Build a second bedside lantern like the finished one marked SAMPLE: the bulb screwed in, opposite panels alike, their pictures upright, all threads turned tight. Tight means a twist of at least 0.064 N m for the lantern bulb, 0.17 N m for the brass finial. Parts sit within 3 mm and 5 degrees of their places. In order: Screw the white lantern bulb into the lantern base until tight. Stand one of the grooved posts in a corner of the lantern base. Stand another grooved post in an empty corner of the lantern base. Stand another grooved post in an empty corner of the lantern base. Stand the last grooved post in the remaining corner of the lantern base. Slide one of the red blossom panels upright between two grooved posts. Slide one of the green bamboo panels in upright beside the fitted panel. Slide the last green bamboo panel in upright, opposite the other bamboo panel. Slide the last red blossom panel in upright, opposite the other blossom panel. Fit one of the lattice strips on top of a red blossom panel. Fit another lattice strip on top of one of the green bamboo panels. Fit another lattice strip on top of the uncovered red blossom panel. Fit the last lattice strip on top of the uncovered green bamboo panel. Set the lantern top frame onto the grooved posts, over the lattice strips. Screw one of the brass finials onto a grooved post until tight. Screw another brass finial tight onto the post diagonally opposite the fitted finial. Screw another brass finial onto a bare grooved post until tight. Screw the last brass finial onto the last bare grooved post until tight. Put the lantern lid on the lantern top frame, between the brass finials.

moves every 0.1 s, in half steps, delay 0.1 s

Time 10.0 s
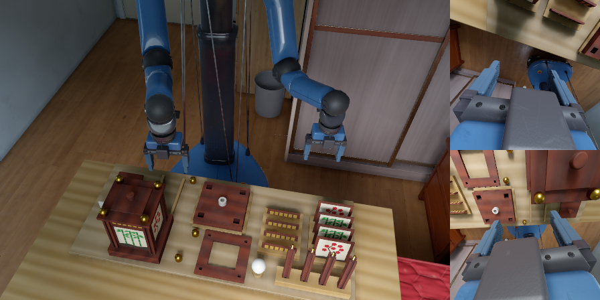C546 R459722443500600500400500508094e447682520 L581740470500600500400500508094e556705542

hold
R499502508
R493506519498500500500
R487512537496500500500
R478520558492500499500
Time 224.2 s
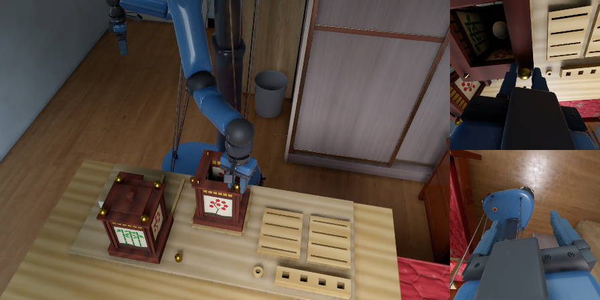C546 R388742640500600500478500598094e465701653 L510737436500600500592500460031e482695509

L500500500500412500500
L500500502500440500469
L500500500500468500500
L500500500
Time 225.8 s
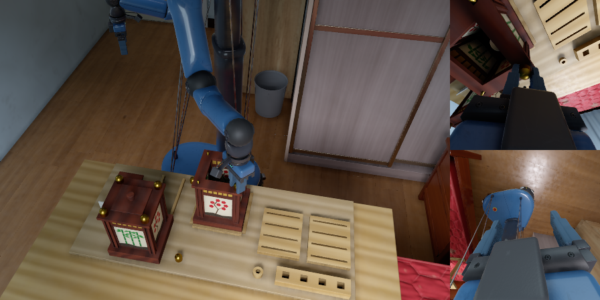C546 R388742640500600500478500598094e465701653 L510737436500600500547500412024e482695509

L500508500500618502500
L500508500500616500500
L500508500500616500500
L500508500500618502500
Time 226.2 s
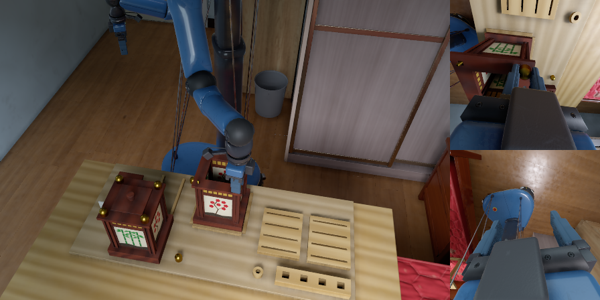C546 R388742640500600500478500598094e465701653 L510737436500600500460500408024e482695509

L500508500500616502500
L500508498500616500500
L500508498500616500500
L500508500500616502500
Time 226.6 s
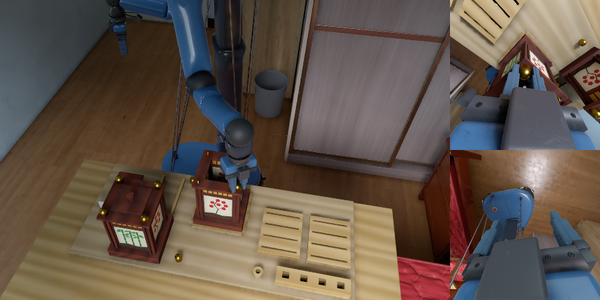C546 R388742640500600500478500598094e465701653 L510737436500600500404500473024e482695509

L500508500500618502500
L498508500500618500500
L498508500500618500500
L500508500500616502500
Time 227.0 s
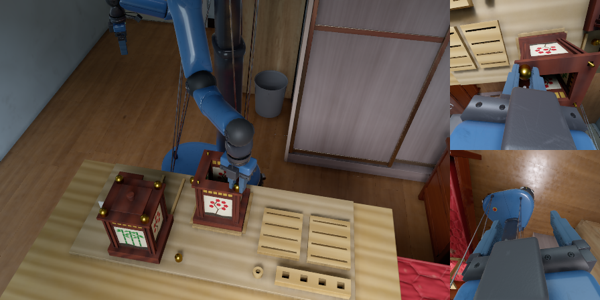C546 R388742640500600500478500598094e465701653 L510737436500600500419500559024e482695509

L500508500500616502500
L500508500500618500500
L498508500500616500500
L500508500500616500500
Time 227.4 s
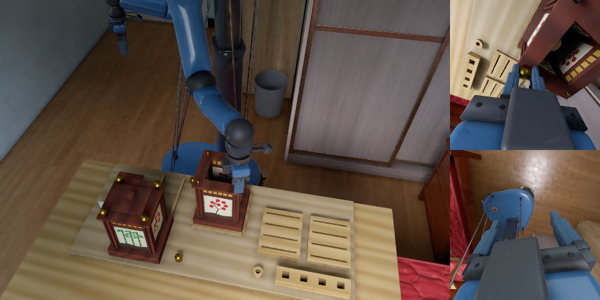C546 R388742640500600500479500598094e465701653 L510737436500600500495500600024e482695509

L500508500500616502500
L500508500500612502500
L498508500500590500500
L498508500500562500500
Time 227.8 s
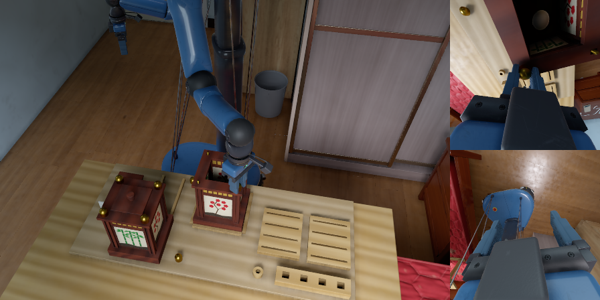C546 R388742640500600500478500598094e465701653 L510737436500600500572500570024e482695509

L500506500500532500500
L500506500500510500500
hold
hold
